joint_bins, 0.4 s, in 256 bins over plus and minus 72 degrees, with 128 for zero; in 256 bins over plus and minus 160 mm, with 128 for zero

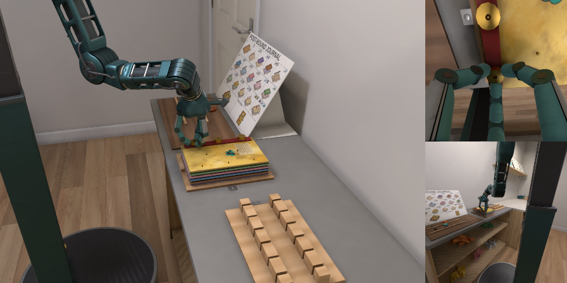R joints 53 12 88 40 -100 95, 353 -253 76, -1 0 -100, -77 -64 1, 19, tips 0 -18 152, 14 8 151, -16 9 152. Torso joints 785. Base. Camera -73 -1148 630, 42 76 -49, 88 -48 0

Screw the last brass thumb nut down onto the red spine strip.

120 113 147 97 175 209 6 128 126 129 130 130 130 125 130 130 128 128 128 128
